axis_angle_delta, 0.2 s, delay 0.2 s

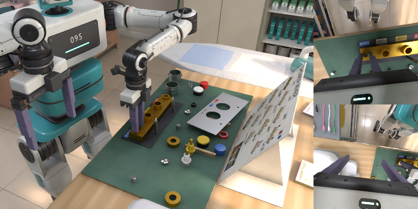R 371 -276 269, 0 0 -100, -21 98 0, 128. L 361 46 64, 1 0 -100, -21 98 0, 27. Base. Camera 944 -594 762, -50 65 -57, 79 62 0

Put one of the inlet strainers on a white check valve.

right position: 0.0 0.0 0.0
left position: 0.5 0.8 2.0
base: 0.0 0.0 0.0
